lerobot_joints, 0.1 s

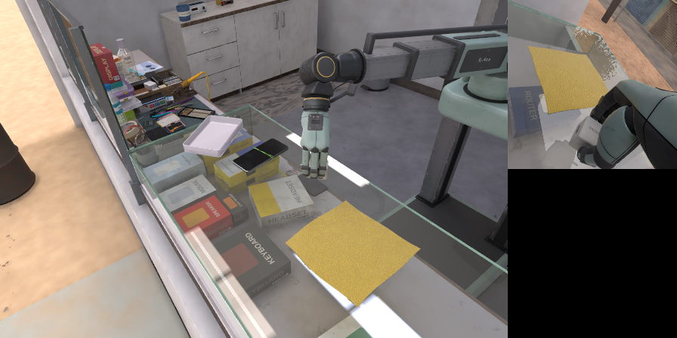R joints 13 97 117 117 31 -77 -59, 731 -48 73, 0 0 -100, 71 71 0, 30, tips 16 24 124, 21 69 125, 4 69 125, -13 69 121. Torso joints 605. Camera 1183 425 591, -39 -68 -62, -83 55 -9
{"j1.pos": 12.6, "j2.pos": 97.3, "j3.pos": 117.3, "j4.pos": 117.3, "j5.pos": 31.3, "j6.pos": -77.5, "j7.pos": -59.0, "grip.pos": 32, "thumb_x.pos": 15.8, "thumb_y.pos": 23.5, "thumb_z.pos": 124.1, "index_x.pos": 20.6, "index_y.pos": 69.0, "index_z.pos": 125.3, "middle_x.pos": 4.4, "middle_y.pos": 69.0, "middle_z.pos": 125.2, "ring_x.pos": -12.9, "ring_y.pos": 68.8, "ring_z.pos": 121.3, "t1.pos": 605.3}

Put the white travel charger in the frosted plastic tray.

{"j1.pos": 14.7, "j2.pos": 97.6, "j3.pos": 120.1, "j4.pos": 120.1, "j5.pos": 30.3, "j6.pos": -76.1, "j7.pos": -56.1, "grip.pos": 16, "thumb_x.pos": 16.8, "thumb_y.pos": 46.8, "thumb_z.pos": 117.3, "index_x.pos": 20.2, "index_y.pos": 54.4, "index_z.pos": 121.4, "middle_x.pos": 4.0, "middle_y.pos": 61.7, "middle_z.pos": 123.1, "ring_x.pos": -12.5, "ring_y.pos": 65.9, "ring_z.pos": 121.0, "t1.pos": 605.3}
